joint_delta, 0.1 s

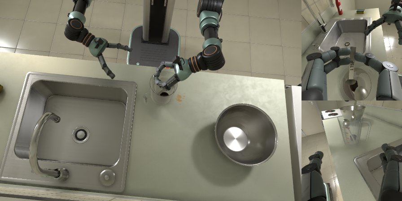R joints 8 19 95 83 -71 21, 548 -142 302, 38 86 -34, 92 -40 0, 126, tips 0 -75 145, 12 74 146, -12 73 147. L joints 37 -3 76 56 -87 16, 648 18 386, 24 -85 -47, -97 -17 -19, 6, tips 0 14 130, 12 -9 130, -12 -9 130. Torso joints 828. Camera 1047 2 1284, -32 1 -95, -9 100 4

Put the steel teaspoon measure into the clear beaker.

Rt500500500i500500500m500500500 L482501466503529456494t500495497i500505498m500502499
